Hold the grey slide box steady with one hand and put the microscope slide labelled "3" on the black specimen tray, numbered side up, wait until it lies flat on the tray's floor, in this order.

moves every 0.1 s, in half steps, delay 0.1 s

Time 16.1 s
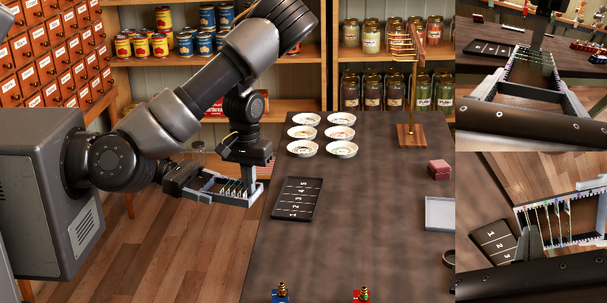C526 R502674547500600500410500543000e522565504 L484678555589518458457500410086e360645578

R498472499
R498470499
R500466500
R502464501501496498500
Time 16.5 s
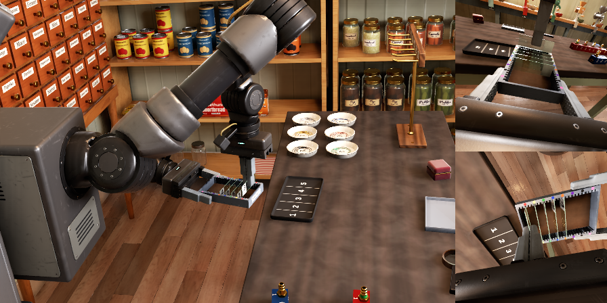C526 R502668547500600500410500543000e520561500 L484678555589518458457500410086e360645578

R506466502502488494500
R509476504503480492500
R515488506504468488500
R521500508506458485500
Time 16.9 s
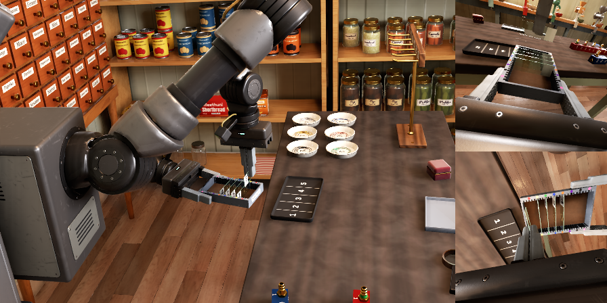C526 R503663547504600502405504532000e518557498 L484678555589518458457500410086e360645578

R527508507509452482500
R528512509510448480500
R527512510510446480500
R527514510510446480500
